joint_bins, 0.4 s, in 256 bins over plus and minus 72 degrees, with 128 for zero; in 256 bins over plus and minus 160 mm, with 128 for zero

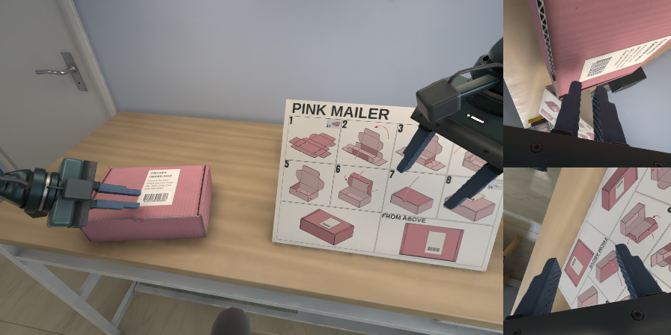R joints 148 66 -120 129 -64 92 -57, 326 -262 241, 11 0 -99, 90 42 10, 60. L joints 74 79 -85 117 -61 37 92, 445 207 109, 35 -73 -58, 85 -2 53, 14. Torso joints 379. Base. Head -4 40. Camera 114 -6 456, 76 -5 -64, -7 -100 0

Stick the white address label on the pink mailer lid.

128 128 128 128 128 128 128 140 147 112 126 117 110 156 121 91 129 128 128 128 128 128
